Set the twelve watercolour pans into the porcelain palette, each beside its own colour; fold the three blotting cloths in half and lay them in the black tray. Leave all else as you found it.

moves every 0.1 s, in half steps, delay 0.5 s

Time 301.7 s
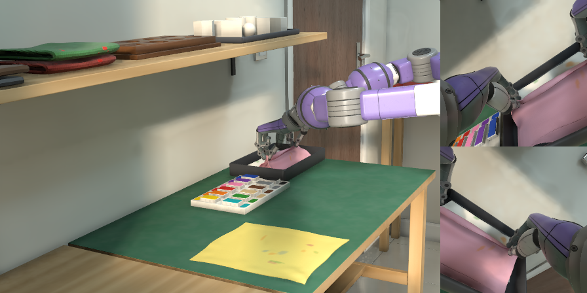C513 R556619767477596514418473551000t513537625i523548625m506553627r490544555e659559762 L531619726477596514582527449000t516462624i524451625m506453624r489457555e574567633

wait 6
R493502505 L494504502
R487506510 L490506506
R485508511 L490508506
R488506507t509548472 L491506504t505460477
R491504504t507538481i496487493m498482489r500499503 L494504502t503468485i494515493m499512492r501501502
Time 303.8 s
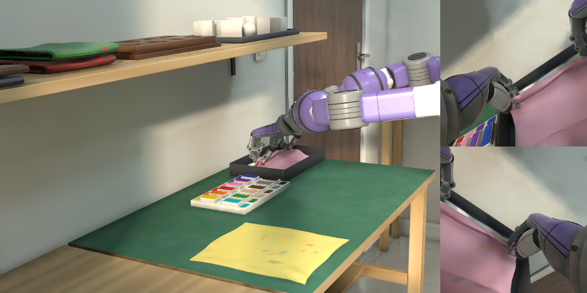C513 R551622770477596515418472551003t515538624i524556625m507556625r490541564e655562760 L527622729476596515582528450007t515464625i524442625m506442625r490459565e575569636

R507468495496500495500t500497500i500502500m500502500 L506468498496500495500t500501500i500498500m500499500
R511466491498498494500t500494500i500506500m500506500 L510466494496500495500t500506500i500494500m500494500
R517468489497500493500t500498500i500502500m500502500 L515470489495500493500t500502500i500499500m500499500
R523472488495500493500t500492500i500508500m500508500 L519470488497500493500t500507500i500493500m500493500
R522472486495500493500t500497500i500502500m500502500 L521472489497500493500t500502500i500499500m500499500
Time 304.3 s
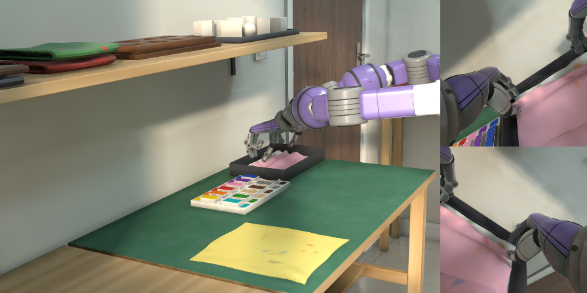C513 R551618770478597514418474551020t515530624i524564625m506565625r490540566e655560759 L526618729478596514582526449021t515471625i524435625m506435625r490460566e575567637

R520478490498500494500t500493500i500507500m500506500 L515478489496500495500t500506500i500494500m500494500
R512484493498500496500t500491500i500509500m500509500 L510484492497500497500t500510500i500490500m500490500
L507492497
R501498497 L502498499499500498500
L500500500
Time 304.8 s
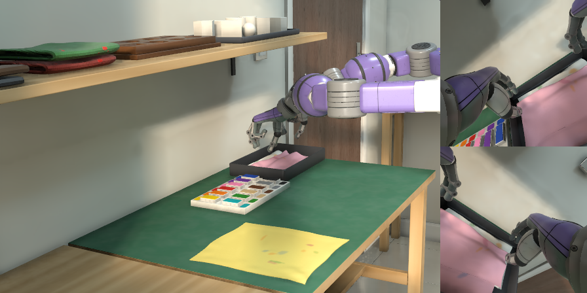C513 R555610768483598510417480551036t515522624i524572625m506573625r490540566e657554761 L530610727483598511583520449034t515478625i524428625m507428625r490460566e574562635

hold
hold
hold
hold
hold
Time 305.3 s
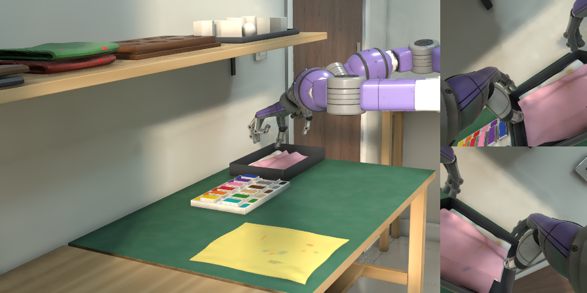C513 R558607766485598509416482552055t515512624i524582625m506582625r490540566e659552762 L532607725485598509584517448055t515488625i524418625m507418625r490460566e574560633

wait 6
R485510506502500504500
R469520515506500508500
R453532522508500514500
R444538527509500516500
R451536523508500514500
R466528516507500512500
R482530508
R494538502
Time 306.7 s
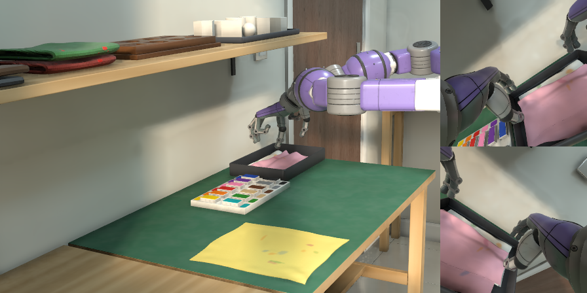C513 R555609768482598511417479551055t515512624i524582625m506582625r490540566e657554761 L532607725485598509584517448055t515488625i524418625m507418625r490460566e574560633

R502534499
R506524498
R510518494
R514514492e508498508
R516508491
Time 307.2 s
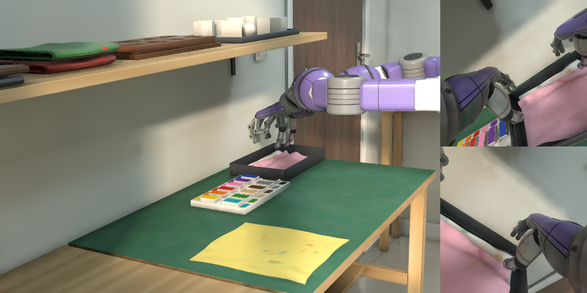C513 R544618773472595516419468550055t515512624i524582625m506582625r490540566e651562756 L532607725485598509584517448055t515488625i524418625m507418625r490460566e574560633

R518504490
R519506488
R519506488
R517504489
R516502491
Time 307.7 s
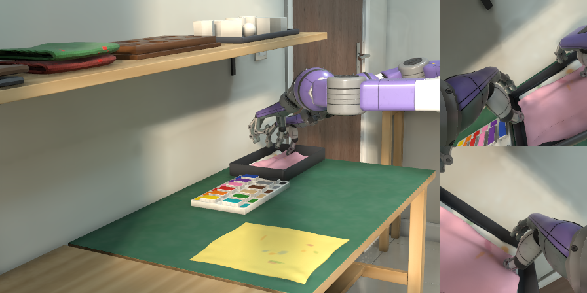C513 R546624771472595517419468550055t515512624i524582625m506582625r490540566e651565756 L532608725485598509584517448055t515488625i524418625m507418625r490460566e574560633

Rt500499500
hold
hold
hold
Rt501498501
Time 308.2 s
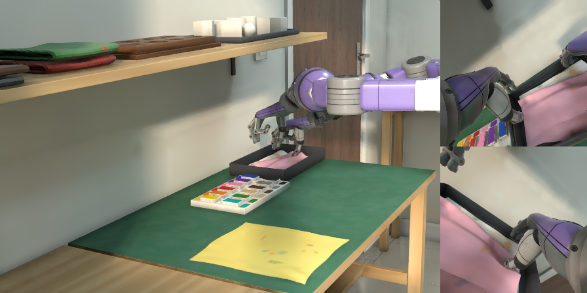C513 R550625769472595517420467550055t515512624i524582625m506582625r490540566e655565759 L532607725485598509584517448055t515488625i524418625m507418625r490460566e574560633

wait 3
R498502501
R495504504
R490504506503500501500
R486502508503500503500t500499499
R484500509505500507500
R485500511504500509500
